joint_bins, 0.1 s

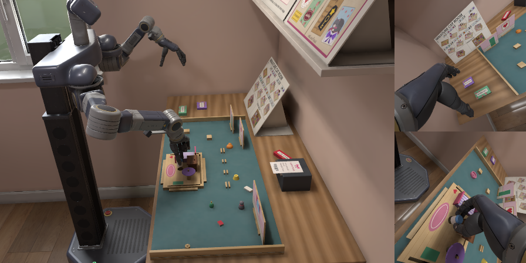R joints 63 94 -112 108 107 -45 -60, 400 -205 867, 13 -19 -97, 1 98 -19, 18, tips 15 30 125, 24 63 125, 6 63 126, -10 42 57, -22 41 52. L joints 90 77 -48 119 83 -99 19, 367 367 1091, 0 0 -100, -100 0 0, 96, tips 15 12 123, 21 -106 124, 4 -106 125, -13 -107 122, -28 -104 102. Torso joints 557. Base. Camera 479 -1437 1697, 0 87 -49, 100 -2 -4

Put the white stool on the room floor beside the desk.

127 127 126 128 126 130 129 8 128 128 128 128 128 128 128 128 128 128 128 128 128 128 128 128 128 128 128 128 128 128 255 128 128 128 128 128 128 128 128 128 128 128 128 128 128 128 128 128 128 128
